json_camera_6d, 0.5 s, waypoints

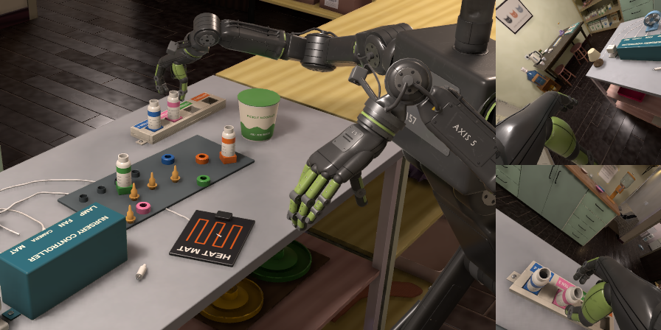R -196 -189 2150, -4 88 48, -76 -34 55, 47, tips 15 15 124, 24 77 126, 7 77 125, -10 42 59, -22 40 54. L 122 64 1247, -4 87 49, 90 -18 39, 96, tips 15 12 123, 21 -106 124, 4 -106 125, -13 -107 122, -28 -104 102. Base. Camera 1840, 4 -87 -48
{"right": {"position": [-0.196, -0.189, 2.150], "rotation": [-0.643, 0.346, -0.683, -0.765, -0.337, 0.550], "gripper": 0.047, "thumb": [0.015, 0.015, 0.124], "index": [0.024, 0.077, 0.126], "middle": [0.007, 0.077, 0.125], "ring": [-0.010, 0.042, 0.059], "little": [-0.022, 0.040, 0.054]}, "left": {"position": [0.122, 0.064, 1.247], "rotation": [-0.426, -0.452, 0.783, 0.904, -0.179, 0.389], "gripper": 0.096, "thumb": [0.015, 0.012, 0.123], "index": [0.021, -0.106, 0.124], "middle": [0.004, -0.106, 0.125], "ring": [-0.013, -0.107, 0.122], "little": [-0.028, -0.104, 0.102]}, "base": [0.000, 0.000, 0.000]}

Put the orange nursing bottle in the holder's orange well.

{"right": {"position": [-0.149, -0.193, 2.080], "rotation": [-0.326, 0.440, -0.837, -0.944, -0.193, 0.266], "gripper": 0.046, "thumb": [0.015, 0.016, 0.124], "index": [0.024, 0.077, 0.125], "middle": [0.007, 0.078, 0.125], "ring": [-0.010, 0.040, 0.066], "little": [-0.021, 0.038, 0.058]}, "left": {"position": [0.122, 0.064, 1.247], "rotation": [-0.426, -0.453, 0.783, 0.904, -0.178, 0.389], "gripper": 0.096, "thumb": [0.015, 0.012, 0.123], "index": [0.021, -0.106, 0.124], "middle": [0.004, -0.106, 0.125], "ring": [-0.013, -0.107, 0.122], "little": [-0.028, -0.104, 0.102]}, "base": [0.000, 0.000, 0.000]}
